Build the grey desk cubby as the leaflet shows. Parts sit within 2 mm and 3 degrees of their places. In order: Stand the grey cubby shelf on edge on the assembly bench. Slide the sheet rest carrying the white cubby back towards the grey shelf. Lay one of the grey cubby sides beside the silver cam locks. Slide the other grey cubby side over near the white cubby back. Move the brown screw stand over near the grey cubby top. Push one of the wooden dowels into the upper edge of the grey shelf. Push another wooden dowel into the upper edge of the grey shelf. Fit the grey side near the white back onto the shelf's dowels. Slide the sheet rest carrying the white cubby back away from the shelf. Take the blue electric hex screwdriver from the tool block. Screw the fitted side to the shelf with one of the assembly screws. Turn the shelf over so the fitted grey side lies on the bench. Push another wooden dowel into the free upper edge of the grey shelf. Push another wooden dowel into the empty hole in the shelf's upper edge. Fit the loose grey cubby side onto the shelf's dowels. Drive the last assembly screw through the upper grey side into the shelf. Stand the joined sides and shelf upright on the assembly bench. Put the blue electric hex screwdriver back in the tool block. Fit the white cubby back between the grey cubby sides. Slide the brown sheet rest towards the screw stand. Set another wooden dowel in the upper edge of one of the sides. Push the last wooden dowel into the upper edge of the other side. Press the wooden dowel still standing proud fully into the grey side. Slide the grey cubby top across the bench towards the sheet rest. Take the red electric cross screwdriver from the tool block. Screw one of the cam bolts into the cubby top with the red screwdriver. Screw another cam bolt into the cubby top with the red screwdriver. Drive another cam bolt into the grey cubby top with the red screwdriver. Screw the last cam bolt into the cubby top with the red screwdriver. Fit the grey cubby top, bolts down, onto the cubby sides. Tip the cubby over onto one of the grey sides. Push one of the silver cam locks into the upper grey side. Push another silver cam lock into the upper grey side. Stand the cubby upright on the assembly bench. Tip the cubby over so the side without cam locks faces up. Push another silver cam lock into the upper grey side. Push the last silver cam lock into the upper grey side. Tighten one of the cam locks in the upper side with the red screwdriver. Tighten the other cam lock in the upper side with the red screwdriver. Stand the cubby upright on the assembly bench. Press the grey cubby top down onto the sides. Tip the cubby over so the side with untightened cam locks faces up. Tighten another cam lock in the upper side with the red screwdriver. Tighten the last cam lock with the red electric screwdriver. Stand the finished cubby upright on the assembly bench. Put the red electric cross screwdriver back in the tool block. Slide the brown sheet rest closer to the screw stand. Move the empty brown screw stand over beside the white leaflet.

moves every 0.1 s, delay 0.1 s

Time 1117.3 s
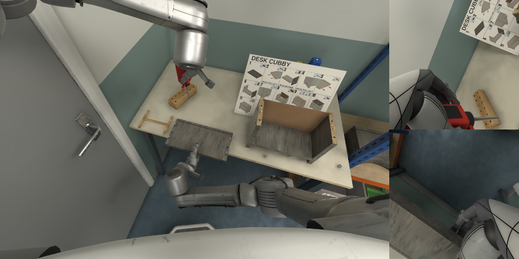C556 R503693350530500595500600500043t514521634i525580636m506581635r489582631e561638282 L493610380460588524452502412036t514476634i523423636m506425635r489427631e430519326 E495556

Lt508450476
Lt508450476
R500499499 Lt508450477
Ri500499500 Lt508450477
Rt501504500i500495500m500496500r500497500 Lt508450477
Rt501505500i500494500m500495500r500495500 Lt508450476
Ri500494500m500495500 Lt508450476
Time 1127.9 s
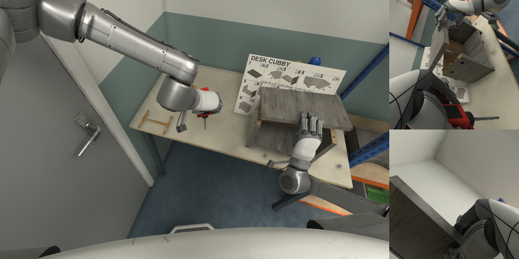C556 R598629348528493596496400494011t516535633i525562636m507563635r489562631e634611249 L510632358492588546402501480036t514476634i524423636m506425635r489427631e424529328 E495556

R498506502503508499500t503553466 L498498498
R498509503503510499500t503552466
R498509503502509499500t503552466
R499508501502506499500t503552467
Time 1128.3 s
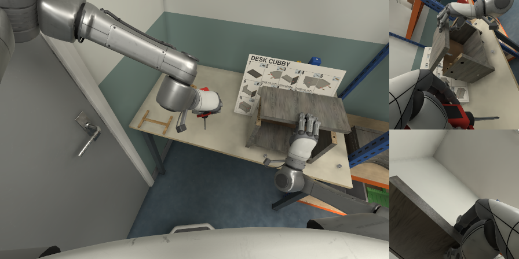C556 R598632349536491593495400492011t516535633i525562636m507563635r489562631e629616250 L510632358492588546402501480036t514476634i524423636m506425635r489427631e424529328 E495556

R499508500t503552467
R499506499t503553467
Rt503553467
Rt503553467
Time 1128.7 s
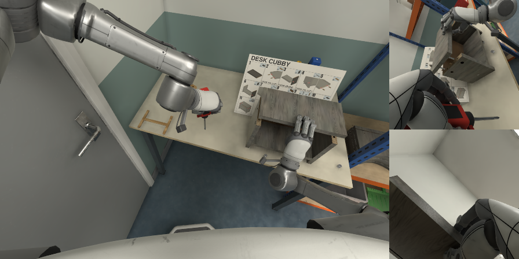C556 R598636350541490590494401491011t516535633i525562636m507563635r489562631e625620251 L510632358492588546402501480036t514476634i524423636m506425635r489427631e424529328 E495556

Rt503552467
Rt503552467
Rt503552467
Rt503552467
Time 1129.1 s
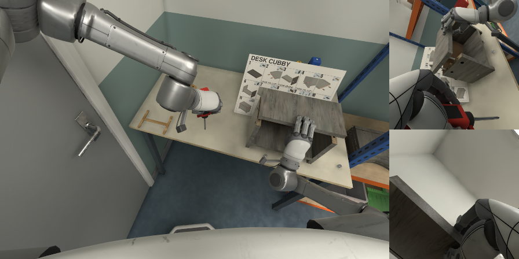C556 R598636350541490591494401491011t516535633i525562636m507563635r489562631e625620251 L510632358492588546402501480036t514476634i524423636m506425635r489427631e424529328 E495556

Rt503552467
R500498498t503552467
R501499497501500499500t503552467
R502500497502500498500t503552467
R501501497t503552467
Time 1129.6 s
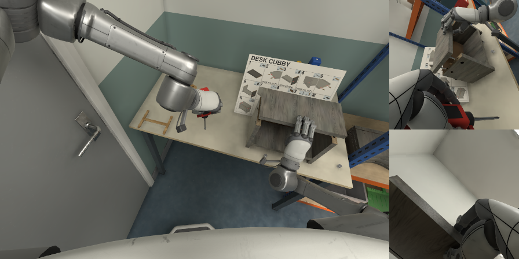C556 R598636350541490591494401492011t516535633i525562636m507563635r489562631e626620251 L510632358492588546402501480036t514476634i524423636m506425635r489427631e424529328 E495556

R499500498t503552467
R498500499t503552467
Rt503552467
Rt503552467
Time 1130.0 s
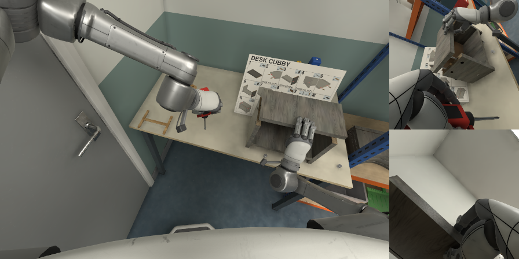C556 R599638349541489590493401491011t516535633i525562636m507563635r489562631e625620251 L510632358492588546402501480036t514476634i524423636m506425635r489427631e424529328 E495556

Rt503552467
Rt502552467m499483491
Rt502552467
Rt502552467
R500498498501499500500t502552467
R500499498t502552467
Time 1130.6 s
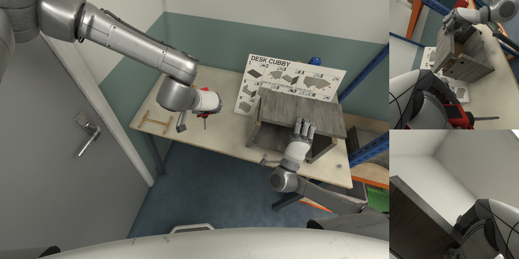C556 R599638350541489590493401491011t516535633i525562636m506562635r489562631e625620251 L510632358492588546402501480036t514476634i524423636m506425635r489427631e424529328 E495556

Rt502552467
R499499498t502552467
R499500499t502552467
R499500499t502552467
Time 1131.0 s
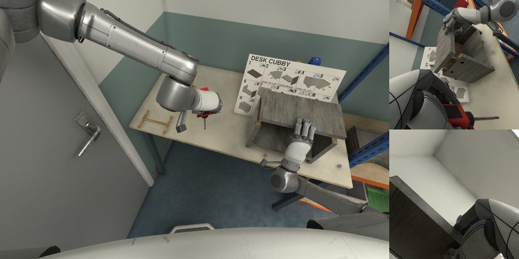C556 R599638349540489591493401491011t516535633i525562636m506562635r489562631e625620251 L510632358492588546402501480036t514476634i524423636m506425635r489427631e424529328 E495556

R499501499t502552468
R499502499t502552468
R498503499t502551468m499483490
R498504499t502551468
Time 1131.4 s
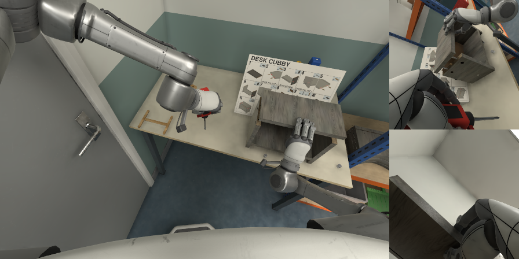C556 R599639350540488591493401490011t516536633i525563636m506563636r489563631e625621252 L510632358492588546402502480036t514476634i524423636m506425635r489427631e424529328 E495556

R499505499t502551469i493465480m499482490
Rt501550469m500481489r500488494
Rt501549469
Rt501549469
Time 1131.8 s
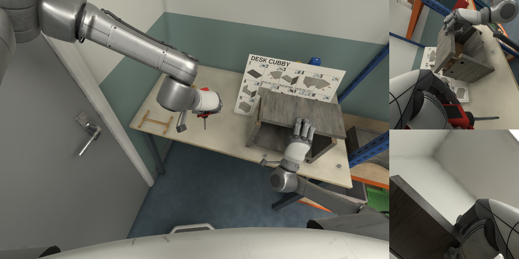C556 R599639350540487591493401489010t516537633i526564637m507564636r489564631e625621253 L510632359492588546402502480036t514476634i524423636m506425635r489427631e425529329 E495556

R498504499t501549470m494483491r500488494
Rt501549470
Rt501549470m495482491
R498502499t501549470m497480489r500488495
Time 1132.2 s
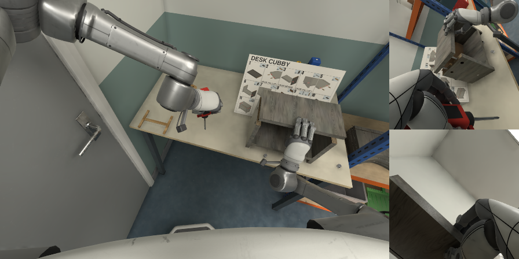C556 R599639350540487591493401489011t516537633i526564637m508564636r489565631e624621253 L510632359492588546402502480036t514476634i524423636m506425635r489427631e425529329 E495556

R498501499t501549470
R498500499t501549470
R498499499500500500500t501549470m503479488
R498499499t501549470m504478488e500499503
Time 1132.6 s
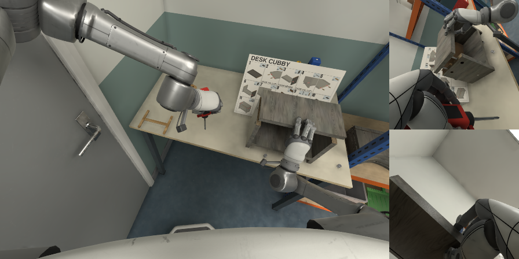C556 R599639350540488591493401490010t516537633i526563637m501564635r488564631e625621252 L510632359492588546402501480036t514476634i524423636m506425635r489427631e424529328 E495556

Rt501550470m502480489e500499504
R498497499t501551469m497484492
Rt502552469
Rt502552468m498484491 Lt511449476i498530489m499514495r500506499
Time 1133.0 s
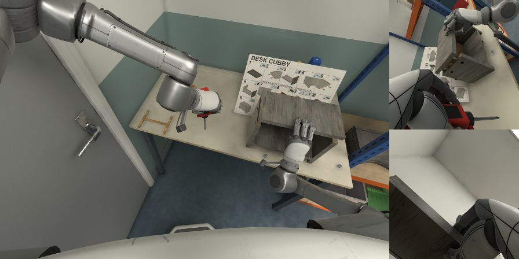C556 R599639349540489591493401490011t516535633i526562636m508562635r488563630e625621252 L510632358492588546402501480036t514476634i524423636m506425635r489427631e424529328 E495556

Rt502552468
Rt502552468
R498497499t502552469
Rt502552469 Lt511449476r500507498
Rt502552469
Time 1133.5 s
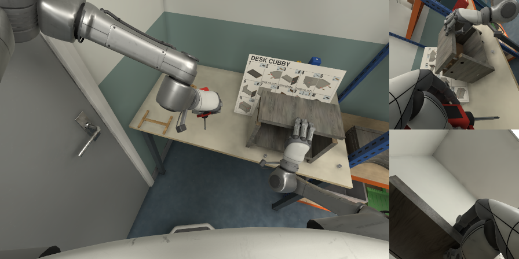C556 R598639349540489591494401490011t516535633i526562636m509562635r488563630e624621252 L510632358492588546402501480036t514476634i524423636m506425635r489426631e424529328 E495556

Rt502552468
Rt502552468
Rt502552468
R499499498t502552468
R499500498t502552468
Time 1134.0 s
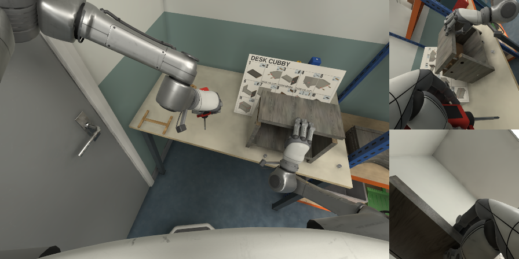C556 R598639349540489591494401490011t516535633i526562636m509562635r488563630e624621252 L510632358492588546402501480036t514476634i524423636m506425635r489426631e424529328 E495556

R499502498501501499500t502552468
R499503498t502552468
R499503498t502552468
R499503498t502552468
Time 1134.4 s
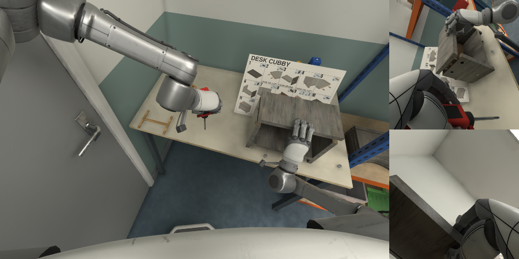C556 R599641349541488590493401490011t516535633i526562636m509562635r488563630e624622252 L510632358492588546402502480036t514476634i524423636m506425635r489426631e424529328 E495556

R499503498t502552468
R499503498t502552469
R498503498t502552469
R498504498t502552469i492466480m496483491
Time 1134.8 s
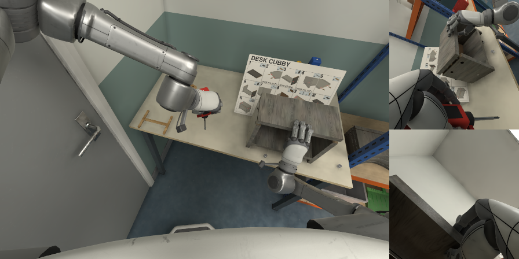C556 R599643349541488590493401490011t516535633i526562636m509562635r488563630e623622253 L510632358492588546402502480036t514476634i524423636m506425635r489426631e424529328 E495556

R499504498t502552469
R499505498t502551469
R499507498t502551469m502482490
R499508498t502551469
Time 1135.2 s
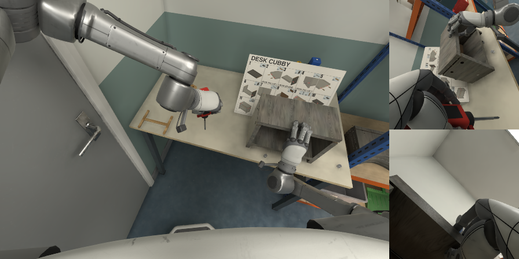C556 R599644350541487590493401489011t516536633i526562636m503563635r488563630e622623254 L510632358492588546402502480036t514476634i524423636m506425635r489427631e424529328 E495556

R499508498t502550469i492464479m502481489
R498508498t508552465i492463479m498481490r501492497
Rt508551465
Rt508551465
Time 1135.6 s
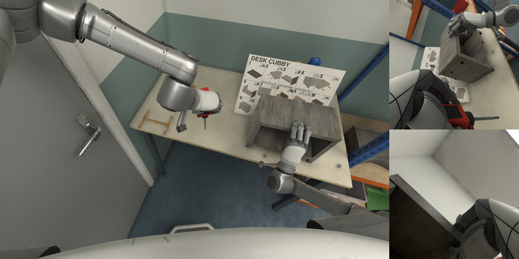C556 R599645350541487590493401489010t517539632i526565637m509566636r489566631e621624255 L510632359492588546402502480036t514476634i524423636m506425635r489426631e425529329 E495556

Rt508549466i492461478r500491497
Rt508549466 L500498499
R499505498t508549466
Rt508549466
R499505498498499500500t504535482i495473488m498486494r500494498
R499500498t501509497i499493498m500496499r500498500
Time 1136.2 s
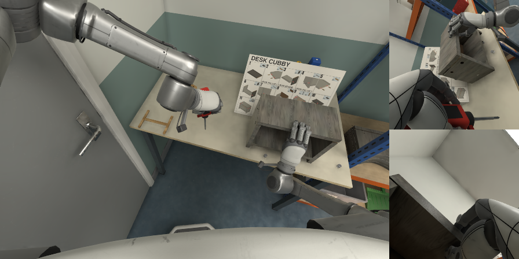C556 R599645350541486590492401488010t517539632i526566637m507567636r489567632e621624255 L510632359492588546402502480036t514476634i524423636m506425635r489426631e425529329 E495556

R499496499498500501500t500499500i500501500m501500500r500501500
R499496499m501500500
Rt500501499i500501500m500501500r500501500
R499497498t500501499i500501500m500501500r500502500
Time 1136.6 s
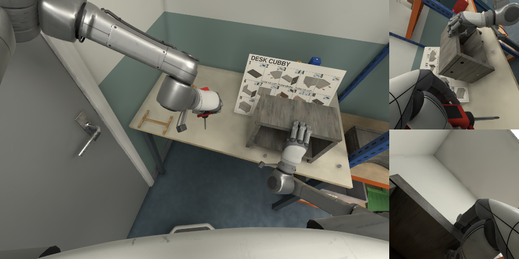C556 R599645350541489590493401491015t516536633i526568637m508567636r489568632e621623253 L510632358492588546402501480036t514476634i524423636m506425635r489426631e424529328 E495556

Rt500499499i500504499m500504499r500504500
Rt499495500i499507499m499507499r500507500
Rt498491501i499508499m499509500r500509500
Rt498487501i499508499m499509500r500510500
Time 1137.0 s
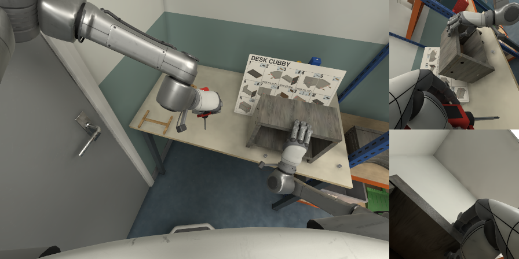C556 R599644349541489590493401491024t516532633i525573636m507573635r489574632e622623253 L510632358492588546402502480036t514476634i524423636m506425635r489427631e424529328 E495556

R498500497t500499501i500494499m499496499r500496500
R493501485t501505501i500493500m500494500r500494499
R486502472t501506501i500494500m500494500
R481500464497499501500t501505500i500496500m500495500r500495500
